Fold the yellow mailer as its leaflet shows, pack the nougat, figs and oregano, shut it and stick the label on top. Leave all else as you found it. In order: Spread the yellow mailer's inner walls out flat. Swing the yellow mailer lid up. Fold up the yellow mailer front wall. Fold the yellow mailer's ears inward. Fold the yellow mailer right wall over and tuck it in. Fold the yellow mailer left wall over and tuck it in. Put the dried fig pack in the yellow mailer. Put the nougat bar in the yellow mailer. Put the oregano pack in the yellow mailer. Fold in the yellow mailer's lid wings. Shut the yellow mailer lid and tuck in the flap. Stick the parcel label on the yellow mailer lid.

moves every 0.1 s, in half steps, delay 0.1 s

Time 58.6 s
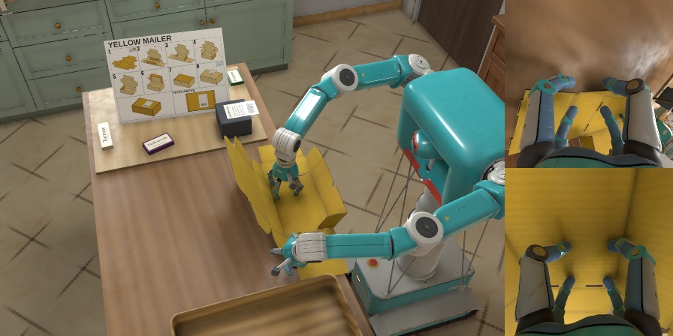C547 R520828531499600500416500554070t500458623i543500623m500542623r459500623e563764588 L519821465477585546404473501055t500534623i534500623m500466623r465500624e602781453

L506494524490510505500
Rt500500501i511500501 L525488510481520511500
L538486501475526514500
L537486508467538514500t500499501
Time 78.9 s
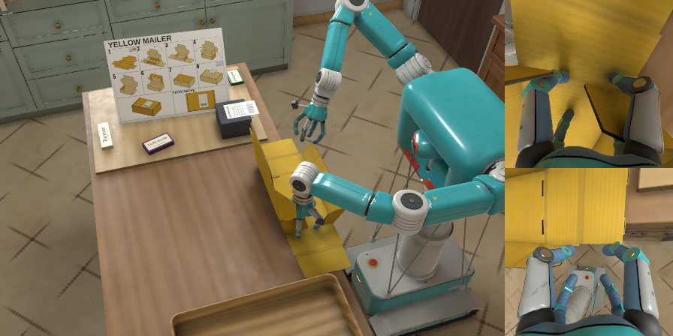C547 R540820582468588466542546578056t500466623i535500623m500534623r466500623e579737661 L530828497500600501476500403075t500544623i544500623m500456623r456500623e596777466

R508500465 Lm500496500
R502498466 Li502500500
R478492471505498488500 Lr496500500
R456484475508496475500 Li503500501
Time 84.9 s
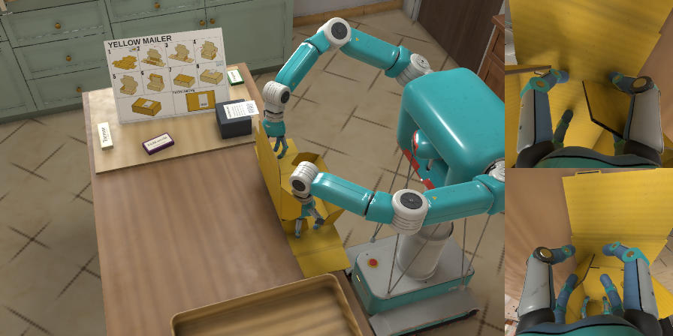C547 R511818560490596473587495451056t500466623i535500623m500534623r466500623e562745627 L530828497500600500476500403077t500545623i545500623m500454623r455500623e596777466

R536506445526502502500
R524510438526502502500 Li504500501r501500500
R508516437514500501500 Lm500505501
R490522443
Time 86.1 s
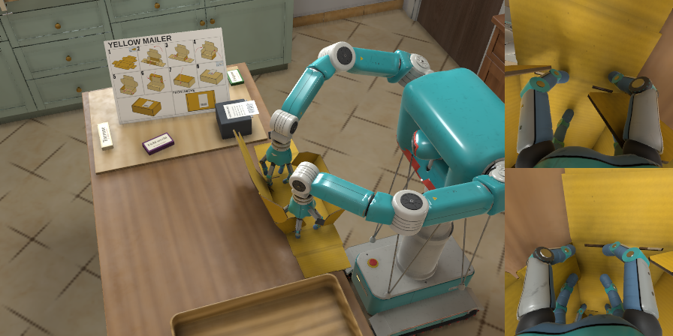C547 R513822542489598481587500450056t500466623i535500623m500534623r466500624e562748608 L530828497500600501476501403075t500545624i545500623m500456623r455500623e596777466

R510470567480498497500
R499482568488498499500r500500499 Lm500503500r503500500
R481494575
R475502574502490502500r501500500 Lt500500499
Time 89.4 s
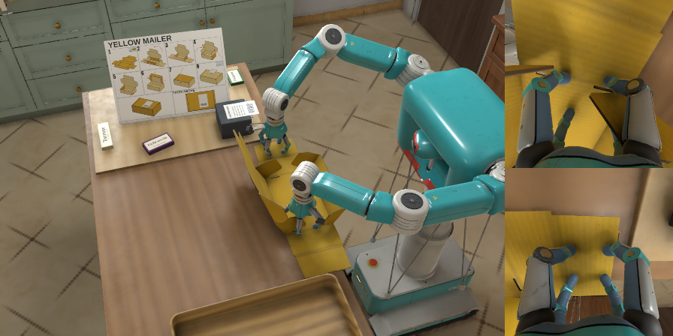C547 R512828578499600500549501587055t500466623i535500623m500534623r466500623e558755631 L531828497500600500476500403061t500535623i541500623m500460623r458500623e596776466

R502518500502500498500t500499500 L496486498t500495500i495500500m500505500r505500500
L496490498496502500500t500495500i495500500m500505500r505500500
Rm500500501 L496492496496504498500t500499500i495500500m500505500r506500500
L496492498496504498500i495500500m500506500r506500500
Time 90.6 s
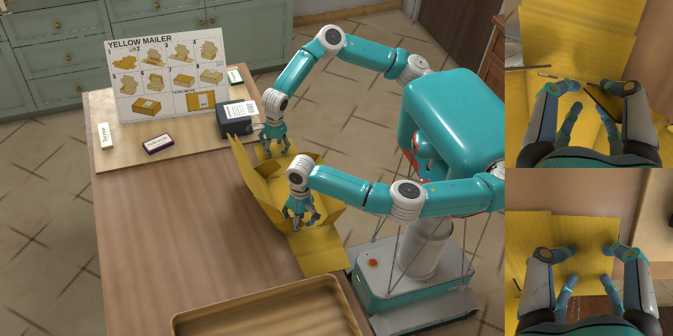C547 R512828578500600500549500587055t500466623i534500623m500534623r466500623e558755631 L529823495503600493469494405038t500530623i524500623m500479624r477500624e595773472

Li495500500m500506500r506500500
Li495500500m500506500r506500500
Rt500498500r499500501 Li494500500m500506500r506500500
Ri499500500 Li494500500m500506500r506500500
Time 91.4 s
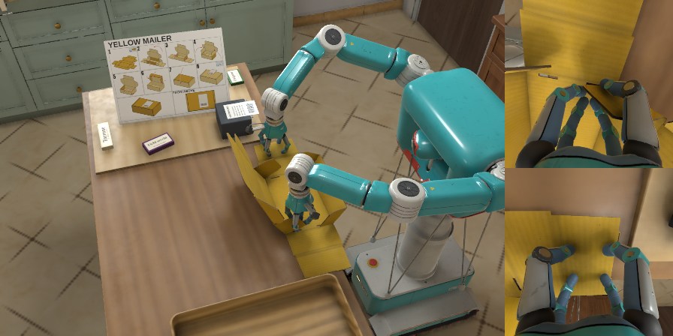C547 R512828578500600500549500587056t500465623i534500623m500534623r466500623e558755631 L529822495503600492469494405024t500530623i512500623m500492624r491500624e595773473

Li495500500
L498500500i493500499
L498500500500498502500t500493498i490500495m500511494r511500494
Rm500499499r498500501 L500504502502496502500t500480492i474500481m500528479r528500479
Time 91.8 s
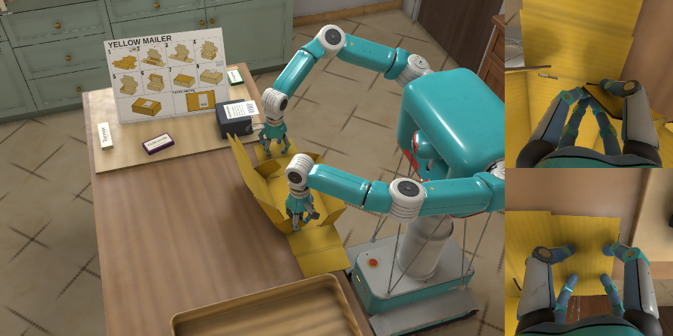C547 R512828578500600500549500587056t500465623i534500623m500534623r466500623e558755631 L529823495503600492469494405023t500530623i508500624m500493625r493500625e595773473

Rt500500501 L504512504504490502500t500471485i464500465m500539462r538500463
L507520508506488504500t500473483i463500460m500541455r539500457
Rm500501500 L507524510510492503500t500474484m500544456r539500458
L505526510512496503500t500476485i464500462m500544457r538500459
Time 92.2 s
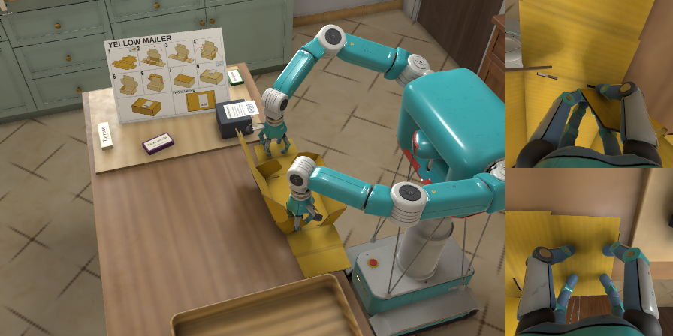C547 R512828578500600500549500587055t500465623i534500623m500533623r466500623e558755631 L530825495501600495477496403013t500521620i504500622m500494624r496500623e596775468

Rt500500499 L503530510
Rt500500499 L499528510m500544456
L499522510t500478487m500544455
hold
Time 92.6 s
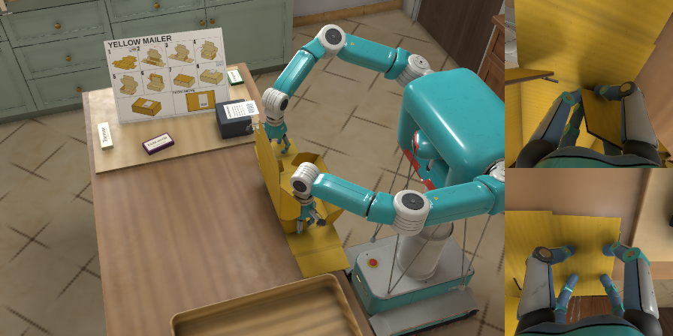C547 R512828578499600500549501587055t500466623i535500623m500534623r467500623e558755631 L530828495499600499479499402011t500520619i505500622m500495625r496500623e596776465

Rt500500501 L499522510
Rr496500502
hold
Ri498500500
L499520510i464500462m500542458r538500459
Ri497500500r495500502 L499510510500510496500t500483492i473500476m500532472r528500474
L497498510498516494500t500494500i497500494m500507491r503500493
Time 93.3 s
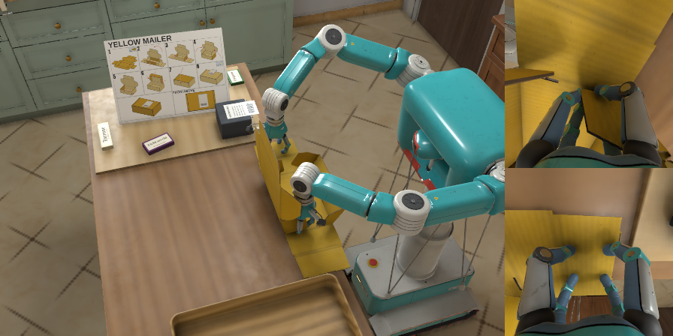C547 R512828578500600500549500587055t500466623i535500623m500534623r467500623e558755631 L530828495499600498478498403012t500520619i505500622m500495625r496500623e596776466

L497486510498518494500t500503504i517500501m500484498r483500500
L497478508498516496500t500503503i520500502m500482499r481500501
Rr495500502 L500478504498512498500i522500503
Rr494500502 L504482504498510498500i518500502
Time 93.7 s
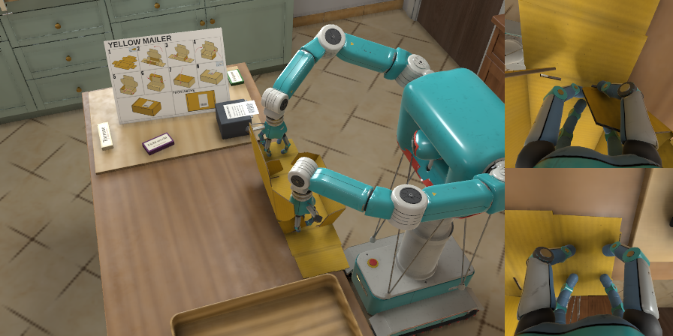C547 R512828578500600500549500587055t500466623i534500623m500534623r467500623e558755631 L530824496501600496468496405032t500525624i521500623m500480623r480500623e596774469

L506486506i506500500
L509490507500504500500t500498500i499500500
Ri498500501 L508494503504514500500i496500500
L506498502508524501500i496500500
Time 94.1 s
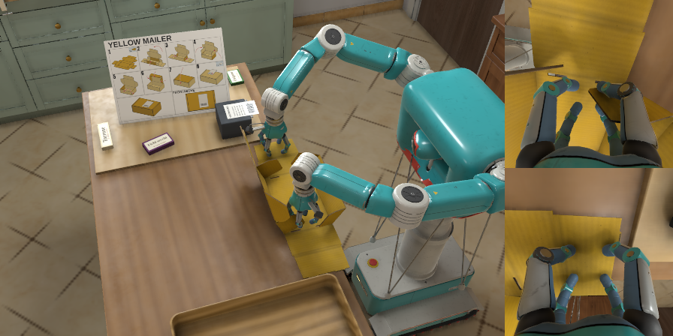C547 R512828578500600500549501587055t500466623i534500623m500534623r466500623e558755631 L532822497501600496461497408034t500524624i526500623m500476623r476500623e596773467

Rt500500499r494500502 L504498500510528501500
L502498500508528501500t500499499
Rr494500502 L494502498
Rt500500501 L488504495500502500500
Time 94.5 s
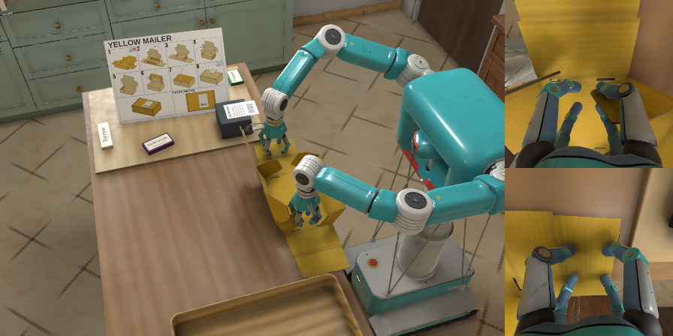C547 R512828578500600500549500587055t500466622i533500623m500534623r466500623e558755631 L532822497500600501446501416033t500523623i524500623m500476623r476500623e597773464

Rt500500501 L484504495500496500500
L482504493498494500500
Ri500500501 L482506493498494500500
L484504495498494500500t500501500
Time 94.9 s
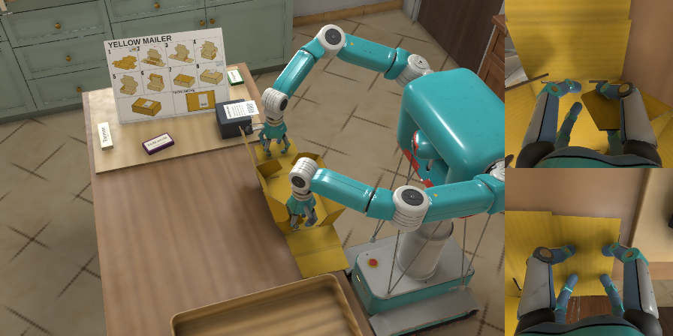C547 R512828578500600500549500587055t500466623i533500623m500534623r466500623e558755631 L529823496500600501449500414033t500523623i524500623m500476623r476500623e596774468

L488502497
hold
Ri501500500
hold
L500498500500498500500t500501500i496500500m500505500r504500500
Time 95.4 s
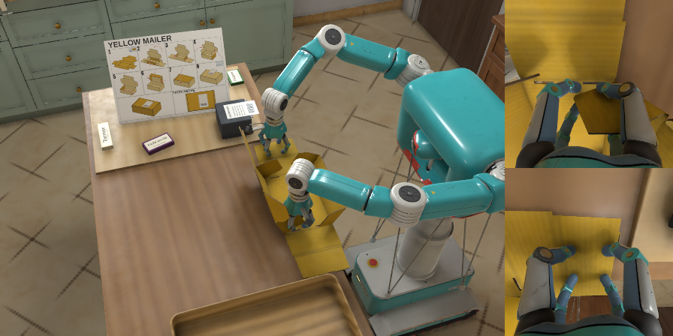C547 R512828578500600500549500587055t500466623i533500623m500534623r466500623e558755631 L527824495500600500450500413034t500524623i524500623m500476623r476500623e595774470

L500498500496490498500i495500500m500506500r505500500
L500500500494482496500m500506500r505500500
Ri501500501 L500500502492478497500i495500500m500506500r505500500
Ri502500501 L500498500492478499500i501500500m500506500r505500500
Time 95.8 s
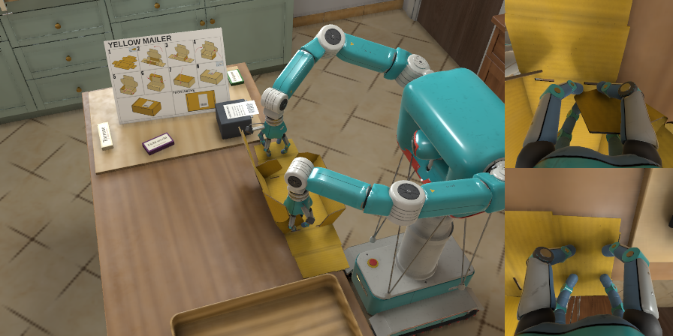C547 R512828578500600499549500587055t500466623i533500623m500534623r466500623e558755631 L527824495502600496461497408029t500525623i519500623m500482624r481500623e594774473

L500498500494482498500m500506500r505500500
L500500500494486498500i502500500m500506500r506500500
Rt500499500 Lm500506499r506500500
Lm500507499r506500499
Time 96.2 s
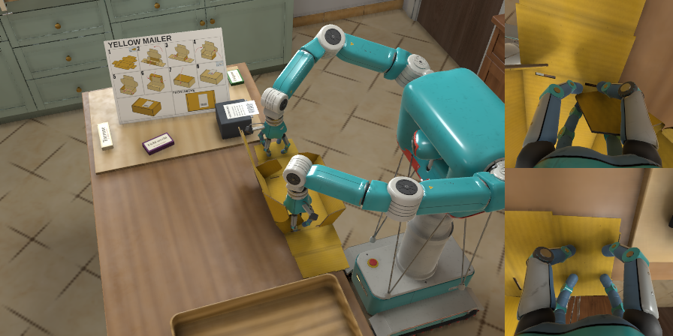C547 R512828578500600500549500587055t500466623i533500623m500534623r466500623e558755631 L527824495503600492471493405022t500525623i521500623m500489624r487500624e594774475

L498498498m500506499r506500499
Lm500505500r506500500
Ri503500501 Lm500505500r505500500
Lr506500499
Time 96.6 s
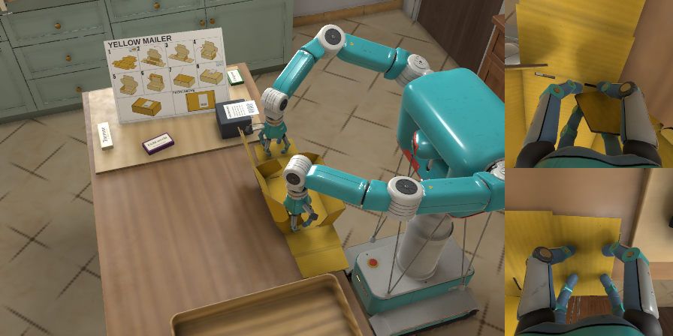C547 R512828578500600500549500587055t500466623i534500623m500534623r466500623e558755631 L527824495503600492470493405018t500525623i521500623m500493624r492500624e594774475

Lt500488495i482500491m500518488r518500488
L500498502500498500500t500477489i467500479m500532472r532500473
L500500502500494500500t500471482i461500468m500539457r539500458
L498504504500488500500t500481487i468500472m500536459r537500459
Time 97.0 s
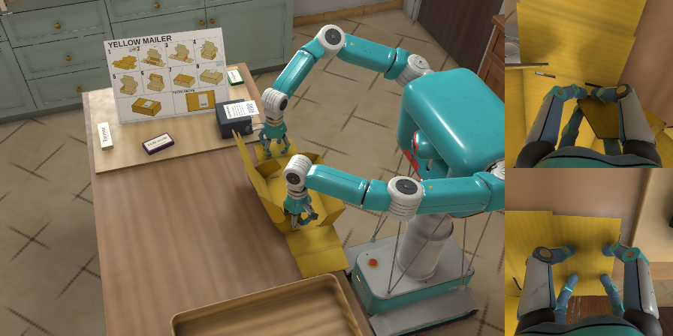C547 R512828578500600500549500587055t500466623i534500623m500534623r466500623e558755631 L527824495503600492472493404001t500511617i511500619m500496623r494500623e594774475

L497510510502474502500t500486490i470500474r537500460
Ri503500501 L497516514504462504500t500488491i471500476m500537459r537500461
Rr493500502 L497522512508462505500m500537460
L497524508510470505500t500488492
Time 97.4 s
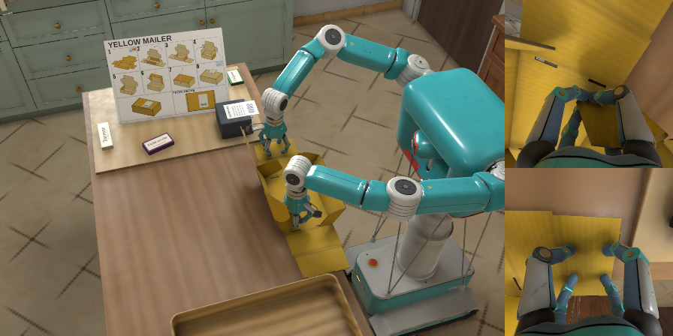C547 R512828578500600500549500587056t500466623i534500623m500534623r466500623e558755631 L527826498501600497496497400000t500508616i509500618m500496623r495500623e594775475

L498526502508484501500i471500475
Ri503500501 L500528500
Rt500500499 L500522498
L500520498500500498500
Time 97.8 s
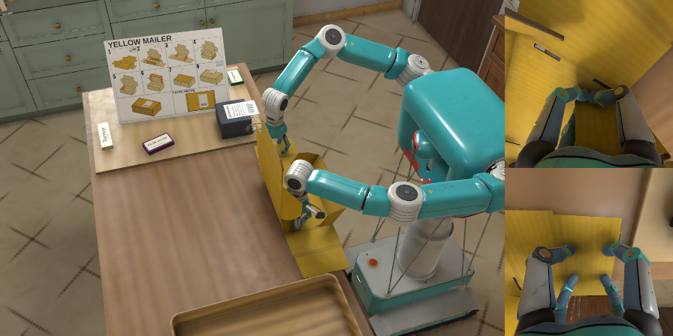C547 R512828578500600500549500587056t500465623i534500623m500534623r467500623e558755631 L526828499499600500503500400000t500508615i508500618m500496623r495500622e594777473

Rt500501500r492500502
hold
Rr491500502
hold
L500518496500502496500t500491495i478500483m500531472r531500473
L500510494496508494500t500497498i491500495m500512492r512500492
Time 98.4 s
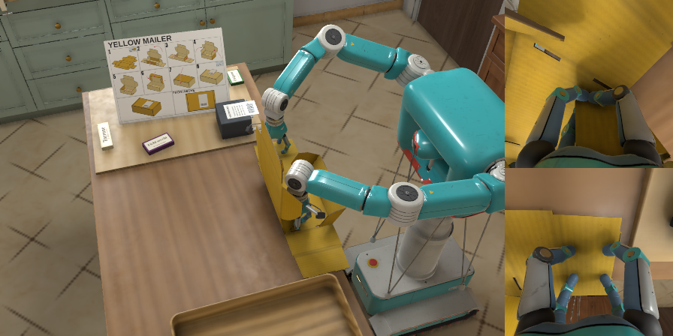C547 R512828578500600500549500587055t500466623i535500623m500534623r467500623e558755631 L526828499499600500503500400000t500508615i509500618m500496623r495500623e594777473

L499500492491514493500t500501500i501500500m500499500r499500500
Rt500499500r491500502 L499490490489518493500t500501500
Rr491500502 L497482490489520493500
Ri503500502 L497482492494520494500
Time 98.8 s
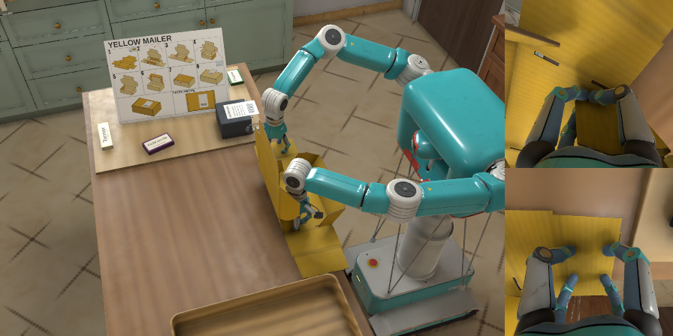C547 R512828578500600500549500587055t500466623i534500623m500534623r466500623e558755631 L527827497503600494492494400003t500509616i510500619m500493624r491500624e593775478

Rr491500503 L499488492500518498500
R502518502 L501492492502518500500
L501492492502518500500i499500500m500503498r504500498
L499490492500518500500m500502499
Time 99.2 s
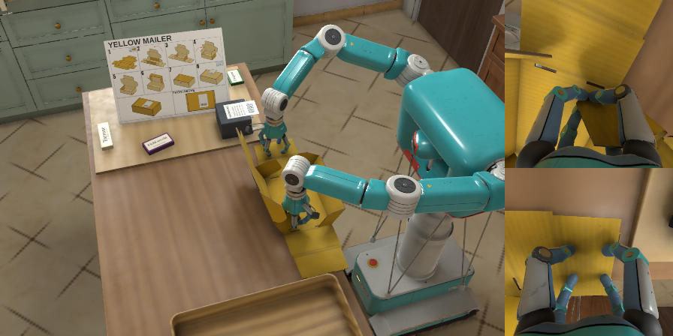C547 R512828578500600500549500587056t500466623i533500623m500534623r466500623e558755631 L527825495503600493478494403004t500510616i510500619m500493624r491500624e594774476

Ri504500501r491500502 L500492494500518500500t500499499i498500500r505500498
Ri505500501 L500494496
Lt500498499i498500499r505500497
Lr506500497
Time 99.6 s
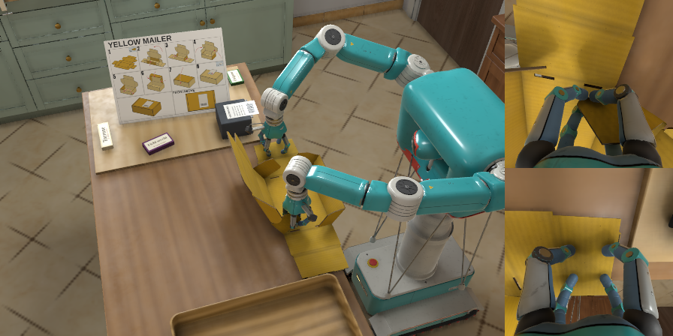C547 R512828578500600500549500587056t500466623i533500623m500534623r466500623e558755631 L527823494502600493469494405004t500510616i510500619m500493623r491500624e594774475

hold
Li498500499r506500497
Ri505500501 Lr507500497
Ri506500501 Lt500501499i501500499m500498499r503500497
Lt500511503i508500501m500487499r491500497
Lt500517506i512500503m500485500r487500497
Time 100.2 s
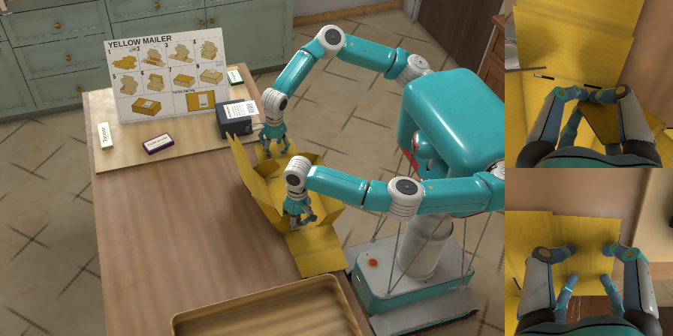C547 R512828578500600500549500587056t500466623i534500623m500534623r466500623e558755631 L527823494502600493469494405005t500511616i511500619m500492623r491500623e594774475

Lt500518507i514500504r485500499
Ri506500502 Lt500508504i508500503r490500502
Lt500501502i502500502r496500503
Lm500498500r499500502
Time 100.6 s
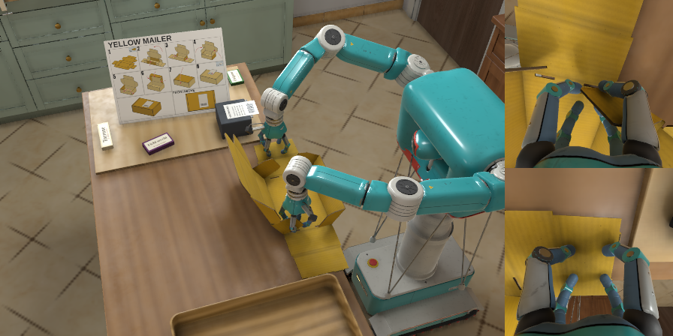C547 R512828578500600500549500587056t500466623i534500623m500534623r466500623e558755631 L527823494502600493469494405036t500528623i524500623m500479623r478500622e594773475

L498498500500502498500t500498500
L496498500
L492498501500502496500
Ri507500502 L492498499t500499500
